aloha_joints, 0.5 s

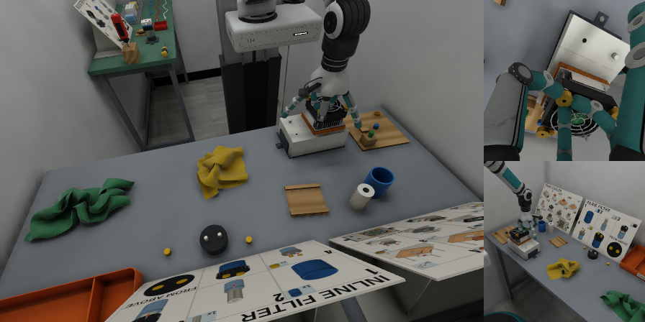R joints -9 24 119 2 39 -144, 502 79 150, -3 2 -100, -88 47 4, 15, tips 0 -16 132, 101 -33 139, 10 12 132, -9 13 132, -101 -33 139. Torso joints 774. Base. Camera 979 -234 578, -64 9 -76, 20 98 -6
[-0.161, 0.411, 2.075, 0.039, 0.684, -2.518, 0.10, 0.000, -0.016, 0.132, 0.101, -0.033, 0.139, 0.010, 0.012, 0.132, -0.009, 0.013, 0.132, -0.101, -0.033, 0.139, 0.774, 0.000, 0.000, 0.000]

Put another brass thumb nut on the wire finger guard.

[-0.089, 0.459, 2.006, 0.217, 0.813, -1.579, 0.00, 0.000, -0.010, 0.128, 0.090, -0.029, 0.145, 0.007, 0.009, 0.129, -0.006, 0.008, 0.129, -0.092, -0.030, 0.143, 0.774, 0.000, 0.000, 0.000]
